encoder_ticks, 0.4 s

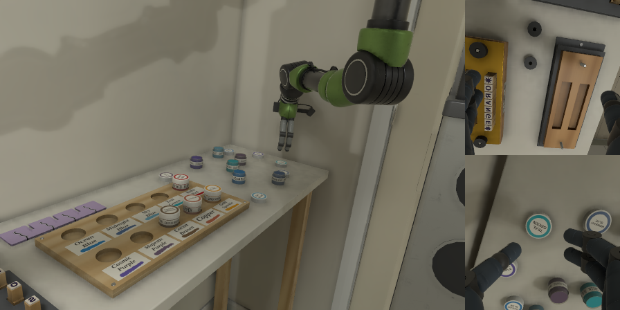R joints 41 -8 99 -14 -55 -156, 365 -489 77, -1 3 -100, -50 86 3, 46, tips 0 -32 145, 12 31 146, -12 31 146. L joints 47 42 33 -28 -110 -47, 409 639 119, -7 -8 -99, -100 -5 7, 126, tips 0 75 145, 12 -74 147, -12 -74 147. Torso joints 788. Base. Camera -63 523 378, 49 -81 -31, -84 -54 8
2510,1956,3178,1890,1421,268,46,0,-32,145,12,31,146,-12,31,146,2581,2531,2426,1731,793,1513,126,0,75,145,12,-74,147,-12,-74,147,788,0,0,2048

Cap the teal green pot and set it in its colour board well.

2516,1960,3169,1888,1430,263,46,0,-32,145,12,31,146,-12,31,146,2581,2530,2427,1731,792,1513,126,0,75,145,12,-74,147,-12,-74,147,788,0,0,2048
